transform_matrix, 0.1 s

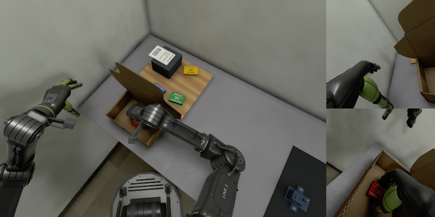R 462 -68 23, 1 0 -100, 64 76 1, 55, tips 15 11 125, 21 82 125, 4 82 125, -13 82 122, -28 84 109. L 515 136 179, 32 -2 -95, -94 11 -32, 96, tips 15 12 123, 21 -106 124, 4 -106 125, -13 -107 122, -28 -104 102. Base. Camera 223 -203 710, 39 2 -92, -7 -100 -5
right matrix: -0.764 0.645 0.010 0.462 0.645 0.765 -0.001 -0.068 -0.008 0.006 -1.000 0.023; gripper: 0.055; thumb: 0.015 0.011 0.125; index: 0.021 0.082 0.125; middle: 0.004 0.082 0.125; ring: -0.013 0.082 0.122; little: -0.028 0.084 0.109
left matrix: -0.108 -0.940 0.323 0.515 -0.994 0.106 -0.023 0.136 -0.013 -0.323 -0.946 0.179; gripper: 0.096; thumb: 0.015 0.012 0.123; index: 0.021 -0.106 0.124; middle: 0.004 -0.106 0.125; ring: -0.013 -0.107 0.122; little: -0.028 -0.104 0.102
base: 0.000 0.000 0.000

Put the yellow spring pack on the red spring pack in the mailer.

right matrix: -0.764 0.645 0.011 0.462 0.645 0.764 -0.001 -0.068 -0.009 0.006 -1.000 0.047; gripper: 0.066; thumb: 0.015 0.006 0.125; index: 0.021 0.088 0.125; middle: 0.004 0.088 0.125; ring: -0.013 0.088 0.122; little: -0.027 0.088 0.109
left matrix: -0.108 -0.940 0.322 0.515 -0.994 0.106 -0.022 0.136 -0.014 -0.323 -0.946 0.179
